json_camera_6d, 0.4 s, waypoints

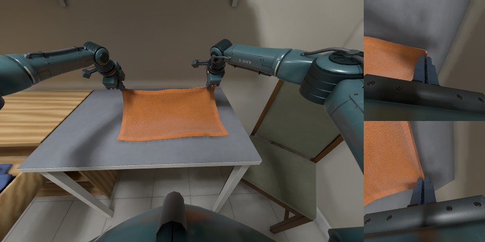R 135 -181 647, -2 30 95, -4 -95 30, 3. L -296 -164 633, -3 30 95, -3 -95 30, 3. Base. Head -3 41. Camera 604, 0 -75 -66
{"right": {"position": [0.135, -0.181, 0.647], "rotation": [-0.999, 0.035, -0.029, -0.042, -0.952, 0.303], "gripper": 0.003}, "left": {"position": [-0.296, -0.164, 0.633], "rotation": [-0.999, 0.025, -0.034, -0.035, -0.953, 0.300], "gripper": 0.003}, "base": [0.000, 0.000, 0.000], "head": [-0.052, 0.722]}

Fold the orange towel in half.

{"right": {"position": [0.135, -0.183, 0.652], "rotation": [-0.999, 0.035, -0.029, -0.042, -0.958, 0.284], "gripper": 0.002}, "left": {"position": [-0.296, -0.166, 0.638], "rotation": [-0.999, 0.026, -0.035, -0.034, -0.958, 0.283], "gripper": 0.002}, "base": [0.000, 0.000, 0.000], "head": [-0.051, 0.722]}
